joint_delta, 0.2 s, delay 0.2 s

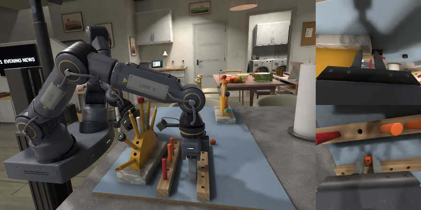R joints 3 52 2 59 -23 70 7, 616 -259 23, 0 0 -100, 3 100 0, 21. L joints -60 44 -17 117 -109 25 133, 451 -87 55, 70 -21 -68, 26 96 -2, 30. Torso joints 528. Base. Camera 648 -762 361, -23 94 -25, 97 22 -7

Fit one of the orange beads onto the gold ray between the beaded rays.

R496489501496502516499479 L501518495495520490480500 T499 B500500500
